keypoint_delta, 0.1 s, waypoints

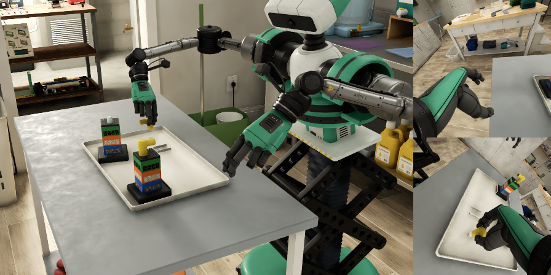R -198 609 1509, 0 100 0, 33 0 -94, 15, tips 15 28 124, 23 58 125, 6 58 125, -10 40 58, -21 39 53. L 72 475 929, -32 91 25, 62 1 78, 71, tips 15 -3 124, 24 -90 125, 6 -90 125, -10 -41 66, -21 -39 60. Base. Camera 685, 0 41 91, 100 1 0

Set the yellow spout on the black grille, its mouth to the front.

R500492500507500486494500513t501516495i498491497m499491496r500500499l500501498 L500500500503501504498501497t500500500i500499500m500500500r500500499l500500500 B500500500
